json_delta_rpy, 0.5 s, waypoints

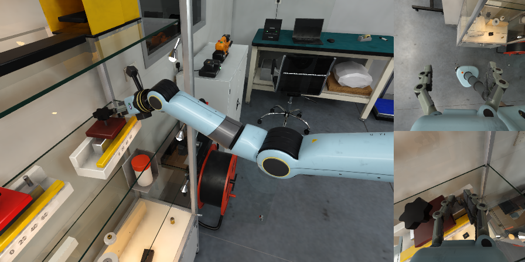R 831 -402 1330, 86 -19 -46, -31 -93 -19, 20. L 352 370 1467, 42 -11 -90, -1 -99 12, 104. Camera 380 98 1712, 27 -75 -61, -95 -32 -2

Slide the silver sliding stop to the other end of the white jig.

{"right": {"position": {"x": 7.2, "y": -12.8, "z": -3.4}, "rotation": {"roll": -0.1, "pitch": 0.0, "yaw": -0.1}, "grip": 0.00}, "left": {"position": {"x": -0.2, "y": -0.3, "z": 0.1}}}
